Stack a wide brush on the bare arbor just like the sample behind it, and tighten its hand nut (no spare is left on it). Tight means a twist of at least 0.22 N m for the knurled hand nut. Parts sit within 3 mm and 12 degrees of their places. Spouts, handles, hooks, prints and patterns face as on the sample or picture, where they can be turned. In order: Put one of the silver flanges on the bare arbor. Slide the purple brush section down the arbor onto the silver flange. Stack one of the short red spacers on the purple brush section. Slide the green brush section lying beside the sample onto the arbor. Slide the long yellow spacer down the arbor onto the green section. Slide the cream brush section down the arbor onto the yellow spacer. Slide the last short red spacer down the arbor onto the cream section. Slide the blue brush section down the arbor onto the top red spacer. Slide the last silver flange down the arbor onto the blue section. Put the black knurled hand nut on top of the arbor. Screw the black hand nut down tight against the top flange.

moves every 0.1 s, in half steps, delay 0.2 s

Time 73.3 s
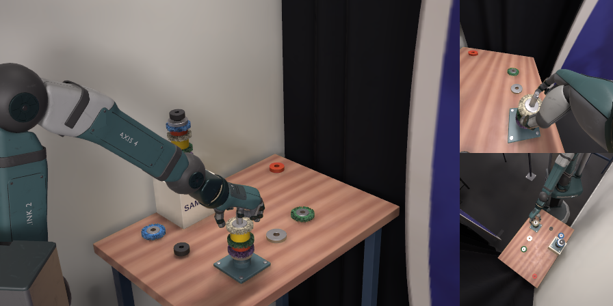C527 R496679528493591540598500518042t516508624i515584625m506545562e419578455

R502438508m500500506
R504452518500498500500m500499505
R512468542502496501500m500499504
R518478568506496501500m500499503
R524490593509494502500
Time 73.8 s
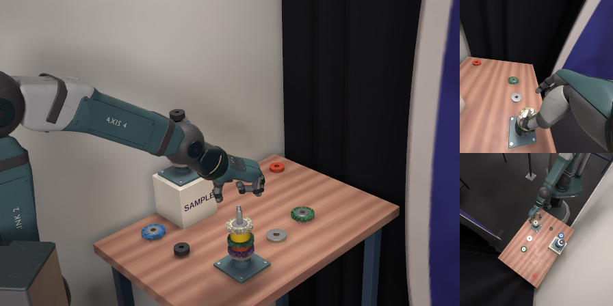C527 R496665530492591540598500519045t516506624i515587625m506544572e412577450

R527498607509494502500m500500501
R529506615509494502500
R529510615508494500500
R529514615508496500500
R529518615509496502500
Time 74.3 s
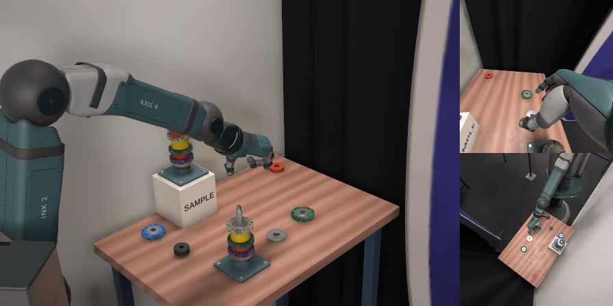C527 R503663555488588545597500524044t516506624i515587625m506543574e425579462

R528522613509496502500
R528526611508496500500
R528528611508496500500
R530532610508498500500
R528534611509498502500
